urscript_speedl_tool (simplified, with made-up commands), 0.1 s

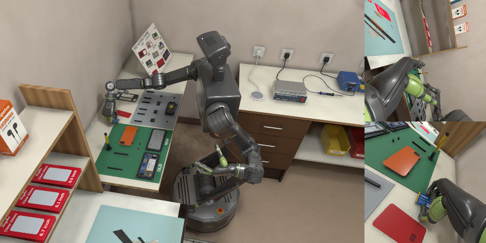R -398 1193 1210, 10 100 -2, -17 0 -99, 17, tips 17 24 107, 17 68 108, 6 44 66, -9 40 59, -21 40 53. L 125 926 741, -64 -28 72, 76 -32 56, 96, tips 15 12 123, 21 -106 124, 4 -106 125, -13 -107 122, -28 -104 102. Base. Camera 1193, 1 70 71, 100 -2 0

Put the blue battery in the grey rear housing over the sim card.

right: speedl(in_tool([0.023, -0.012, -0.110, -0.03, -0.09, 0.09]), a=5)
right: rq_move(248)
right: set_thumb([0.000, 0.000, 0.000])
right: set_index([0.000, 0.000, 0.000])
right: set_middle([0.000, 0.000, 0.000])
right: set_ring([0.000, 0.000, 0.000])
right: set_little([0.000, 0.000, 0.000])
left: speedl(in_tool([0.000, 0.000, 0.000, 0.00, 0.00, 0.00]), a=5)
left: rq_move(0)
left: set_thumb([0.000, 0.000, 0.000])
left: set_index([0.000, 0.000, 0.000])
left: set_middle([0.000, 0.000, 0.000])
left: set_ring([0.000, 0.000, 0.000])
left: set_little([0.000, 0.000, 0.000])
set_base([0.000, 0.000, 0.00])
